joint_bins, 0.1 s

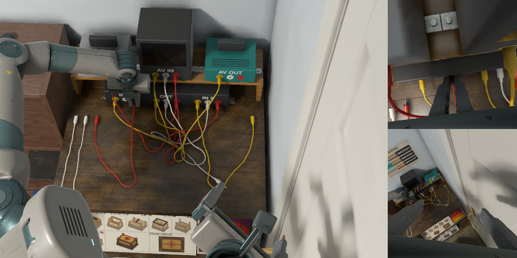R joints 35 137 30 125 -30 63 -126, 305 -221 677, 66 30 -69, 5 -93 -36, 128. L joints 92 56 -119 89 -101 60 -104, 647 481 35, 16 13 -98, 62 -78 0, 11. Torso joints 791. Base. Camera -41 -419 1527, 41 38 -83, 66 -75 -1

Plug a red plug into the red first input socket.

128 128 128 128 128 128 128 255 128 128 128 128 128 128 128 0 128 128 128 128
